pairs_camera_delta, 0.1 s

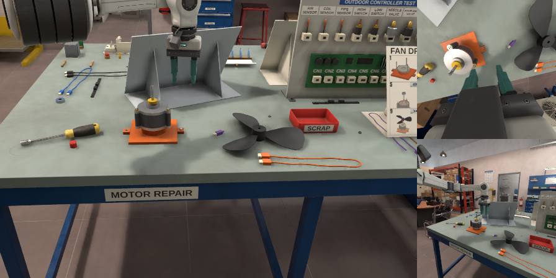R -73 -181 1103, -3 86 51, 100 4 0, 44. Base. Camera 1479, 4 -86 -51

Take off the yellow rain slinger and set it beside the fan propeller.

position x=-53 y=-11 z=-4 rotation rx=+0.0 ry=-3.1 rz=-1.6
